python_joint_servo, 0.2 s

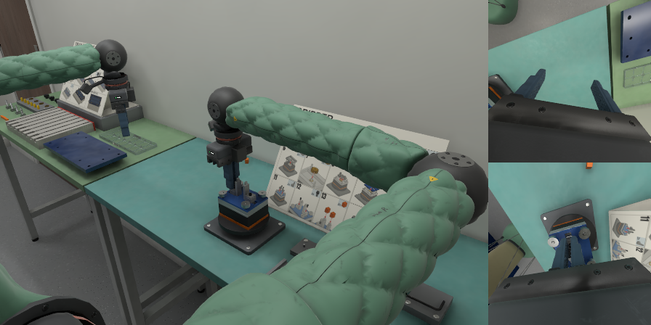R joints 86 22 -85 99 -93 94 6, 745 72 980, 0 0 -100, 95 -32 0, 7. L joints 104 63 -98 98 96 -92 -10, 785 460 1064, 0 0 -100, 71 71 0, 88. Torso joints 643. Camera 6 -389 1487, 77 44 -46, 47 -88 -5
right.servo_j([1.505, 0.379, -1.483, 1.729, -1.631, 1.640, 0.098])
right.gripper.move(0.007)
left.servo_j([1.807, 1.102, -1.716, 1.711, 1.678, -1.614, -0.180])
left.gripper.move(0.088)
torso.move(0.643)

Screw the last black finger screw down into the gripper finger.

right.servo_j([1.499, 0.378, -1.474, 1.724, -1.633, 1.648, 0.444])
right.gripper.move(0.000)
